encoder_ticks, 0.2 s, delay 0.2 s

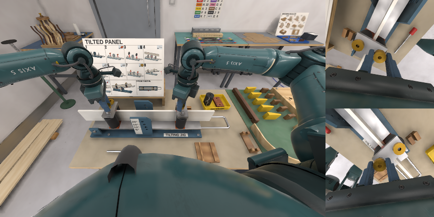R joints 90 50 -87 120 -88 93 -154, 386 -177 208, 1 0 -100, 70 -72 0, 29. L joints 99 35 -98 99 -84 85 155, 467 128 207, 1 -1 -100, -100 -3 -1, 29. Torso joints 421. Base. Head -15 49. Camera 105 -20 546, 64 -17 -75, -26 -97 0
3077,2616,1063,3416,1043,3102,298,29,3172,2441,932,3172,1097,3018,3816,29,421,0,0,2048,1878,2603

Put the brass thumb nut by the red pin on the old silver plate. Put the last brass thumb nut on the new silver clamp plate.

3054,2645,1051,3444,1017,3084,296,25,3155,2466,921,3184,1077,3001,3803,25,421,0,0,2048,1879,2602
